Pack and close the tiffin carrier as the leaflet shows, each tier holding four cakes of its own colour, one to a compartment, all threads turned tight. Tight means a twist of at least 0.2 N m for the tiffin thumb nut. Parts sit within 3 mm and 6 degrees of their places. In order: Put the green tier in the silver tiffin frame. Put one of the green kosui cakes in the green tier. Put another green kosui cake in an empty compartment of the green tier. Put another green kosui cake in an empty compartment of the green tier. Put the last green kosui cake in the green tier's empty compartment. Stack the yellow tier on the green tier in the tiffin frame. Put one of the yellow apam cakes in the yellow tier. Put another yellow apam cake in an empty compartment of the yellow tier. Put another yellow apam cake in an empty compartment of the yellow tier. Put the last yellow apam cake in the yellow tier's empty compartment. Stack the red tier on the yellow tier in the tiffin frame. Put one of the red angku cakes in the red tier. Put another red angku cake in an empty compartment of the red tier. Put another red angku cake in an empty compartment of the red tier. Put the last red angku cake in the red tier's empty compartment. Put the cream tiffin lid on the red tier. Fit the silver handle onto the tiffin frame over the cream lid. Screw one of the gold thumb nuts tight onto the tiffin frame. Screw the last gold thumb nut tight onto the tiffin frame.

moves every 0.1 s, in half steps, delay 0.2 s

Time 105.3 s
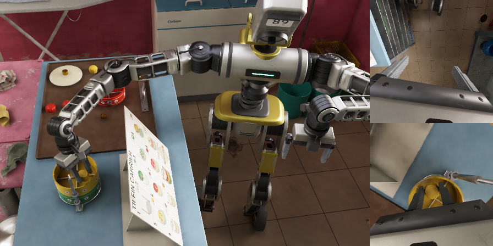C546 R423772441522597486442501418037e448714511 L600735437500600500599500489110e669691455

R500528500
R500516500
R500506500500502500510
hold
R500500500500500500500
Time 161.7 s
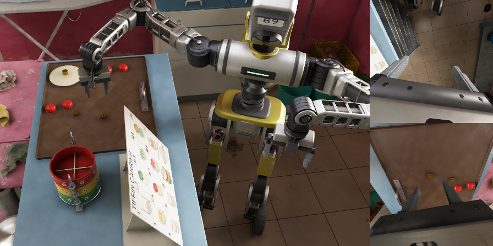C546 R422755530496599511404499471058e462697583 L585735435500600500597500474110e656691442

R491532606505528502500e542494537
R491530606505528502500
R491530606506530500500
R491532606506530500500
R491532606506530500500e524506519
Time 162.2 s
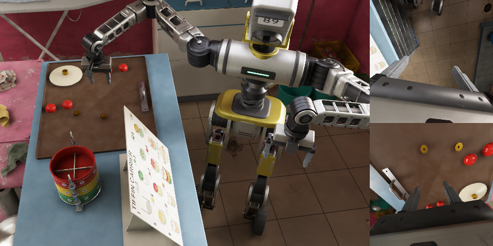C546 R420764559499599516400499498058e473694594 L585735435500600500597500474110e656691442

R491532606504530500500e519512516
R493532605504528499500e513514512
R493530605506528498500e507514508
R492530604506530500500e500520504
R492530604506530500500e496522501
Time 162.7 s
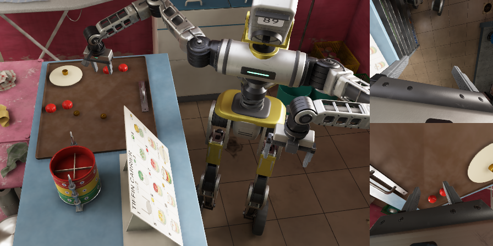C546 R418772587505598520403500525058e479696599 L585735435500600500597500474110e656691442

R492534602506528498500e492528497
R492542591504526499500
R494550575504522499500
R496548544504512499500
R496538519503504501500
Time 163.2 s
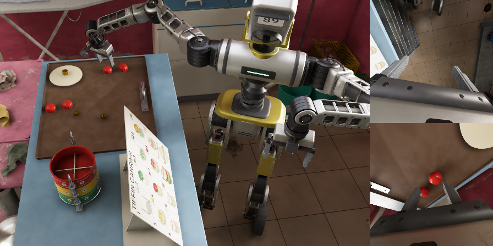C546 R416782613513597521413500549058e477703599 L585735435500600500597500474110e656690442

R499522503
hold
hold
hold
R501512502
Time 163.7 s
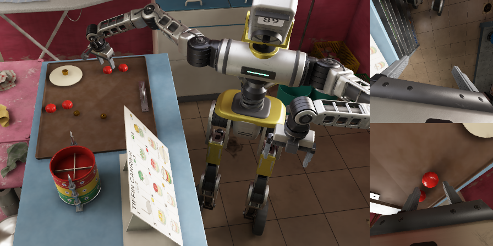C546 R416789617513597522415500552058e475709597 L585735435500600500597500474110e656690442

R501524504500500500497
R501530502
R500526500500500500497
R499516498
R500506500500500500497
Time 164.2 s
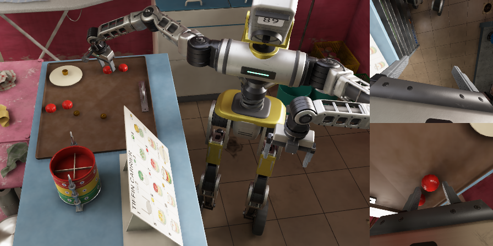C546 R416794618513597522415500552052e474711596 L585735435500600500597500474110e656690442

R500500500
R500500500500500500497
hold
R500500500500500500497
hold
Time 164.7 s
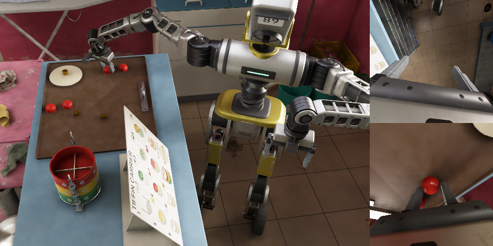C546 R416795618513597522415500553046e473712596 L585735435500600500597500474110e656690442

hold
R500500500500500500497
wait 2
R500484500
R502464499
R502438495e514466514
R501422485500500500497
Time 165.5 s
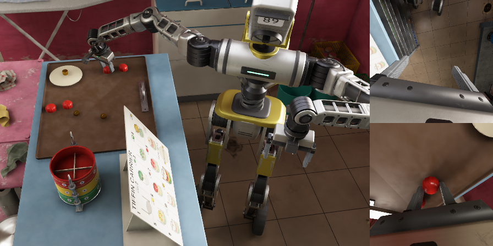C546 R416794618513597522415500552041e474711596 L585735435500600500597500474110e656690442

R501426457500500500496
R502442426500500500509
R502460403499500498497
R503472396499502498496e492480490
R504480393499502498509e486486486
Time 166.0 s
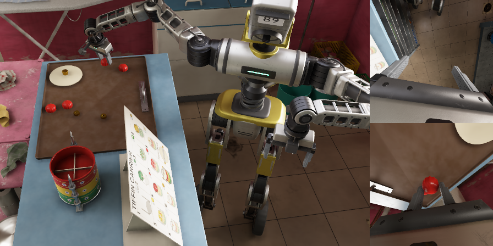C546 R416777609513597522415499552040e477700598 L585735435500600500597500474110e656690442

R504480393500502500497e481490484
R502480392500502500496e478492481
R502480394500502500509e472498477
R502480394
R504480392
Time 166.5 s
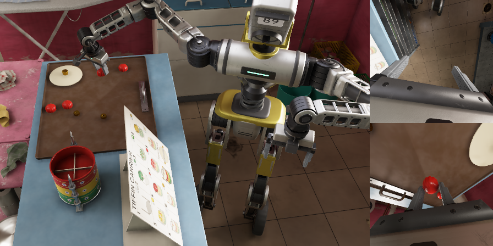C546 R417770581513596523416499554038e473696594 L585734435500600500597500474110e656690442

R504480392
R502480394e462512461
R502478394497502499500
R502478394
R502478394500502500500
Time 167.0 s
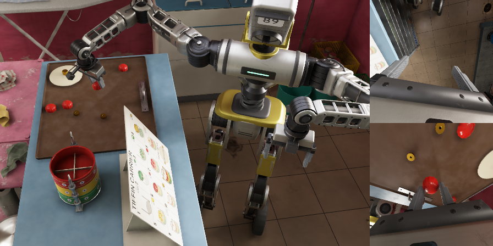C546 R418765552514596523416499554038e464696585 L585735435500600500597500474110e656691442

R502478394
R502478394
R502476394500502500500
R502474394
R503474396
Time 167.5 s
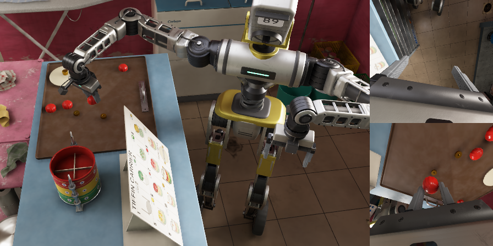C546 R418759524514597522417500555038e453701570 L585735435500600500597500474110e656691442

R503472396
R503472396
R503476407500502500500e489514410 Le500500500
R503478418e495492420 Le500500500
R501474418e500478421 Le500500500
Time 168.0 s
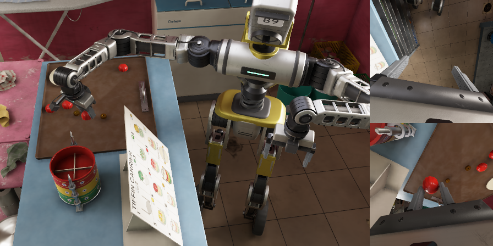C546 R419752496515597522417500556038e446709546 L585735435500600500597500474110e656691442

R502472409e507474407
R503472400e517470397 Le498496501
R503474402498502501500e525468396
R502474416
R502480439
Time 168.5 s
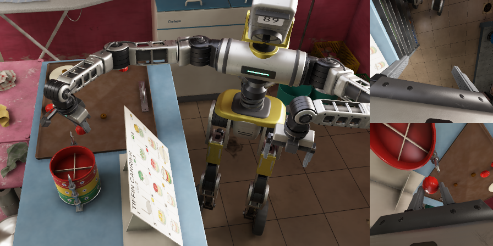C546 R420745472515596522418500557038e447704522 L585735435500600500597500474110e656690442

R501490463501500502500
R498496484
R499500496
hold
hold
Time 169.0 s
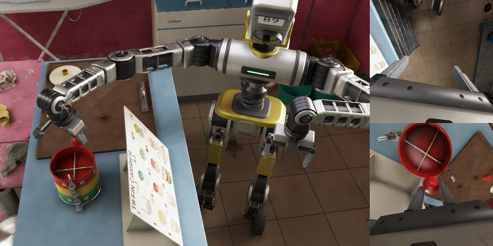C546 R420740458515597521418500558038e453699504 L585735434500600500597500474110e656690442

R500514500
R502530499
R500552500499500498500
R500570500
R500582500
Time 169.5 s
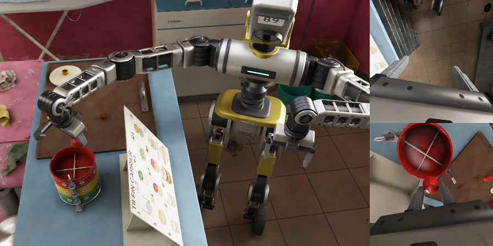C546 R420744458514597522418499558038e453701505 L585735435500600500597500474110e656690442

R500582500
R500566500
R500548500
R500534500
R500528500
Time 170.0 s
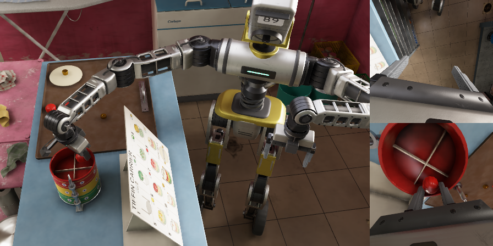C546 R420763458515596521418500558038e452709506 L585735435500600500597500474110e656690442

hold
R500504500500500500511
hold
hold
hold
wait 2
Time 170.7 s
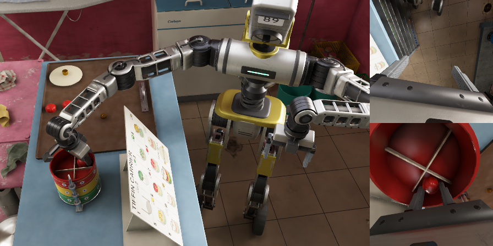C546 R420769458515597521418500558038e452712506 L585735435500600500597500474110e656690442

hold
hold
R500484500
R500464500
R500436500
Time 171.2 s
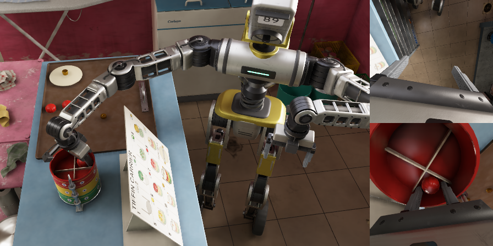C546 R420769458515597521418500558049e452712506 L585735435500600500597500474110e656690442

R499416503
R493404520
R485406540
R474424566
R465448582500500500509e483470567
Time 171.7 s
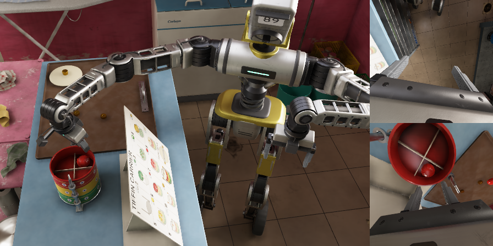C546 R419749461515597521418500558049e451705508 L585735434500600500597500474110e656690442

R459470595497500503500e481482591
R459486599491498505500
R457500600488498509500
R456510598486498509500
R456522594486498509500
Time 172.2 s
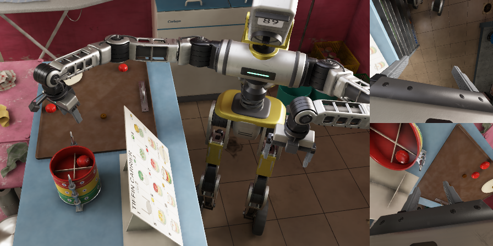C546 R409738484512598517418500557058e446700528 L585735435500600500597500474110e656690442

R458532591486498509500
R459546588486498509500
R460554586486498509500
R463560583486498509500
R464562580486498509500
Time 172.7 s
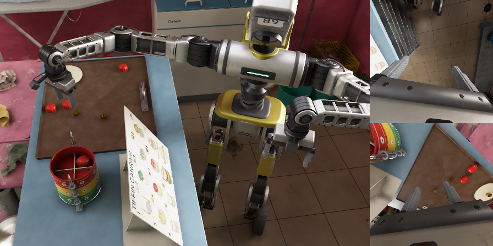C546 R398747508503600504417500556058e447707553 L585735435500600500597500474110e656690442

R464562580486498509500
R464562580486498509500
R464564580486498509500
R464564580486498509500e522522536
R464562580486500509500e516526526
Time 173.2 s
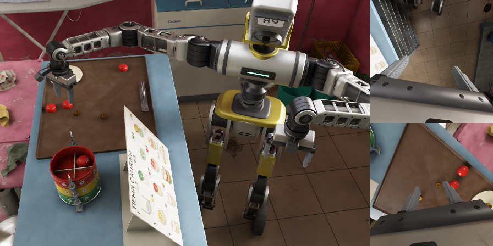C546 R388763530495599491416500554058e453713570 L585735435500600500597500474110e656690442

R465564577486500509500e513528517
R470568567488498509500
R475570552489498506500
R484558532
R492542514499500503500
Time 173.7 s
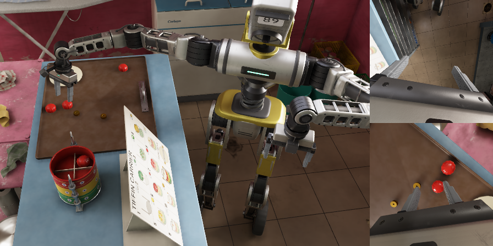C546 R380781549487597480415500553058e457719576 L585735435500600500597500474110e656690442

R497522503
hold
hold
hold
R502512499
R503524501500500500497
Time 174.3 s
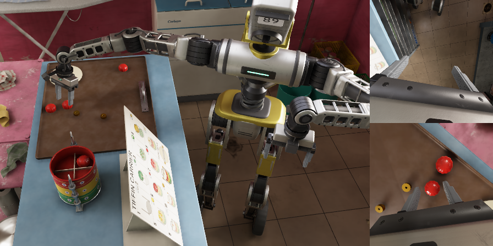C546 R378789552486597478415500552058e456722574 L585735435500600500597500474110e656690442

R501530502
R500526500500500500497
R499514498
R500504500500500500497
hold
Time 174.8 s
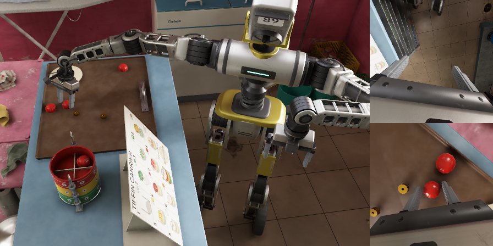C546 R378794553486597478415500552052e456724572 L585735435500600500597500474110e656690442

R501502502500500500497
hold
R500500500500500500497
hold
R500500500500500500497
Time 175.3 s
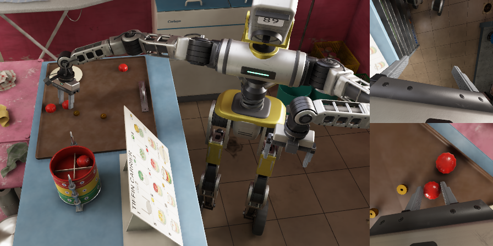C546 R379795553486597478415500552046e456724572 L585735435500600500597500474110e656690442

R500500500
hold
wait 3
R500482500500500500497
R502462499500500500496
R502434495500500500509e508484521
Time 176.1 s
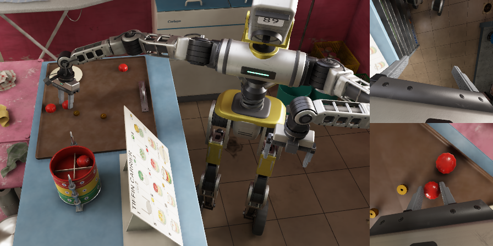C546 R378795553486597478415500553041e456724572 L585735435500600500597500474110e656690442

R504416483500500500497
R510414458500500500509
R519424431
R522434410499502498497
R522444402499502498509e490492485
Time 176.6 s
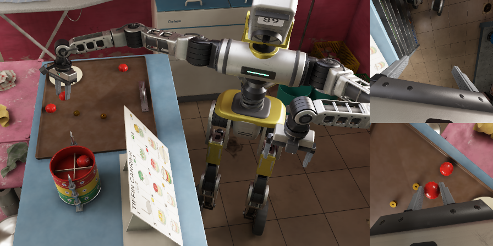C546 R380776547486597478415499553039e457719577 L585735435500600500597500474110e656690442

R524452399
R523454397
R525458398500502500500
R527460396
R527464396500502500500
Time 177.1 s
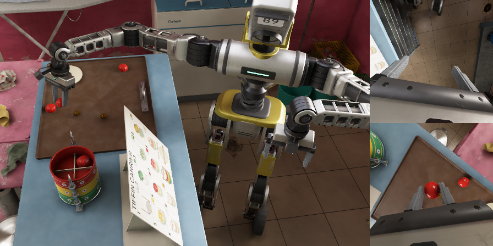C546 R386762520486597478416500554039e454715573 L585735435500600500597500474110e656690442

R526468394
R525470392500502500500
R525472392
R525474392498502501500
R525476392
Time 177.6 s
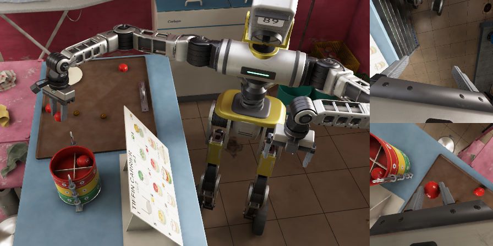C546 R393753492485597479417499555039e448709560 L585735435500600500597500474110e656690442

R526476394500502500500
R526476394e496470412
R525474392
R525472392498502501500
R525478396
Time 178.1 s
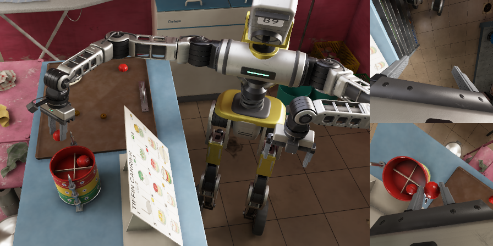C546 R400747463485597479417500556039e445703538 L585735435500600500597500474110e656690442

R524480405
R517484427
R511488451
R506494476498502501500
hold
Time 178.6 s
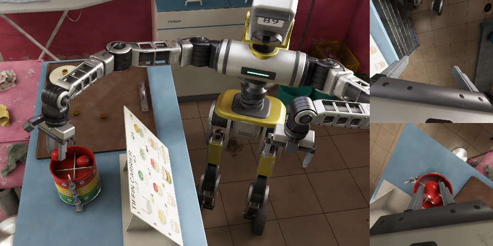C546 R405741440485597479418500557039e449698514 L585735434500600500597500474110e656690442

hold
hold
R500512500
R500528500502500499500
R498552501
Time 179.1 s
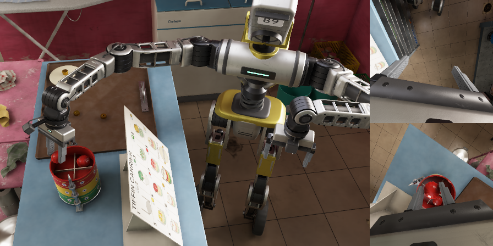C546 R406741438485596478419500558039e450697511 L585735435500600500597500474110e656690442

R500570500
R501580502
R501578502
R500564500
R500548500
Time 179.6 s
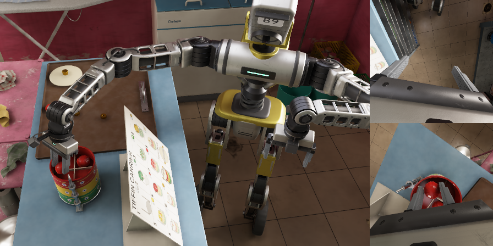C546 R406757438485597479419500558039e450703512 L585735435500600500597500474110e656690442

R500534500
R500526500
R500514500
R500506500502500499510
R500500500
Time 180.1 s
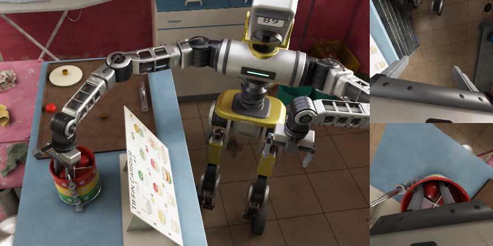C546 R406768438485597479419500558039e449708512 L585735435500600500597500474110e656690442

R500500500500500500500
hold
hold
hold
R500484500
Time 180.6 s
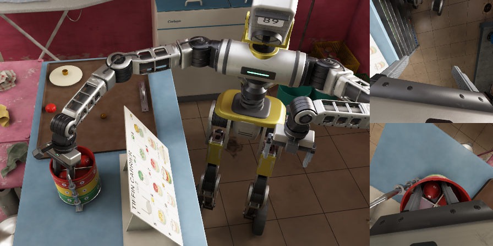C546 R406768438485597480419500558049e450708512 L585735435500600500597500474110e656690442

R499466503
R495444515
R489432532
R475438559
R467454581500502500509
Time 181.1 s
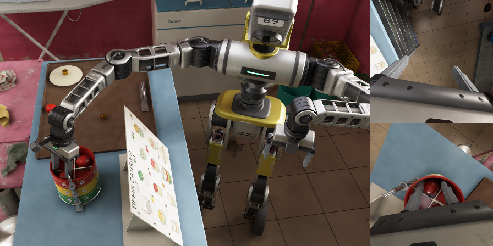C546 R405760440485597480419500558049e449706513 L585735434500600500597500474110e656690442

R462464591500510500500
R461468594498518501500
R460476597498524501500
R459486599499528503500
R459500599497530503500
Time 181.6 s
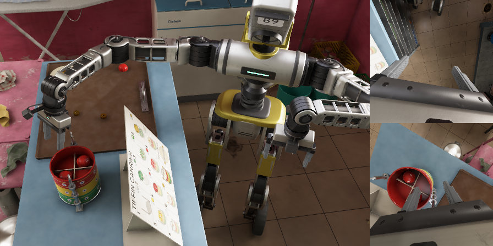C546 R396748462483596480424500565058e445703531 L585735435500600500597500474110e656690442

R459510599497530503500
R458520597499528503500
R459530595499528503500
R460540592499528503500
R462546591499528503500
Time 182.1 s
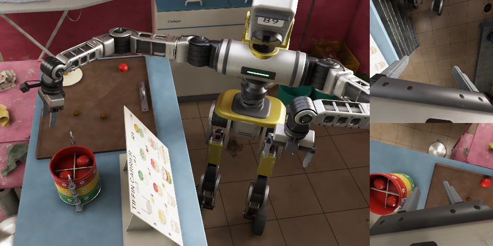C546 R385750489475595484444500583058e446707549 L585735435500600500597500474110e656690442

R464548591499528503500e512518543 Le500498500
R464548591499528503500
R463548589498526505500
R462548591500526504500
R464548591500528504500
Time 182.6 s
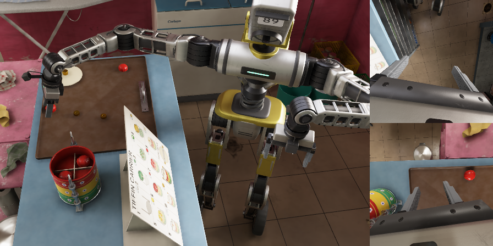C546 R375762513469595489467500594058e449711561 L585735435500600500597500474110e656690442

R463546589500528504500
R463548589500526504500
R463550589499526503500
R469556576501524502500
R475560559501518502500
